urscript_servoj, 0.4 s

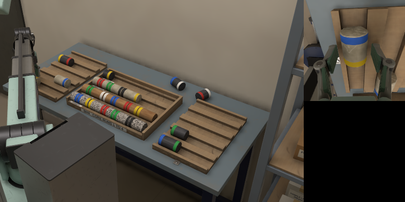R joints 34 90 137 137 0 -90 -41, 657 -411 30, 0 0 -100, 11 -99 0, 60. Torso joints 643. Base. Camera -827 426 1082, 52 -61 -60, -76 -65 1
servoj([0.5949, 1.5721, 0.137, 0.137, -0.0011, -1.5758, -0.7099])
rq_move(96)
set_torso([0.643])
set_base([0.000, 0.000, 0.0000])

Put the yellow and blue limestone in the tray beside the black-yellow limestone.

servoj([0.5948, 1.5573, 0.137, 0.137, -0.0012, -1.5604, -0.7091])
rq_move(163)
